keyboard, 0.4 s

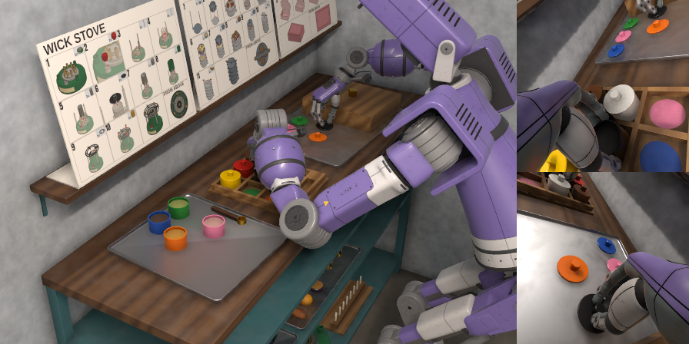R 217 893 1850, 0 100 0, -96 0 -29, 10, tips 15 33 125, 24 59 126, 7 58 126, -10 40 66. L 22 879 1507, 0 100 0, 26 0 -97, 53, tips 15 -12 125, 24 -79 126, 6 -80 126, -10 -43 56. Base. Camera 924, 0 51 86, 100 -1 0

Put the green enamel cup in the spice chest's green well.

R> a28 r29 s48 x10 thumb 2 14 -5 index -2 -5 -3 middle -1 -4 -3 ring 0 0 -2 L> a37 r28 s26 q4 z11 thumb 0 4 0 index 0 -5 0 middle 0 -5 0 ring 0 3 7
